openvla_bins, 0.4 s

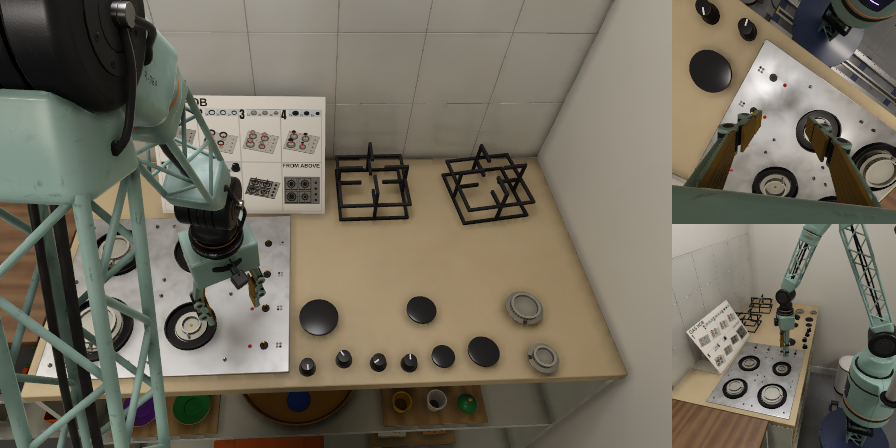R -219 170 1033, -6 61 79, -88 33 -33, 87. Camera 1005, 3 -61 -79

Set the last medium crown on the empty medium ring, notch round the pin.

219 125 134 128 141 143 125
